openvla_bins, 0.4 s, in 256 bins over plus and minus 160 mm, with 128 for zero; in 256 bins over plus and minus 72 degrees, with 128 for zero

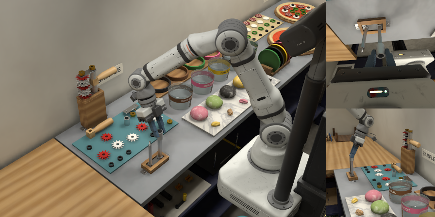R -14 90 1541, 31 88 35, 67 -47 58, 25. Base. Camera 1190, 0 -78 -63

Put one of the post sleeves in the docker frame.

128 143 140 128 128 128 47 128 128 128
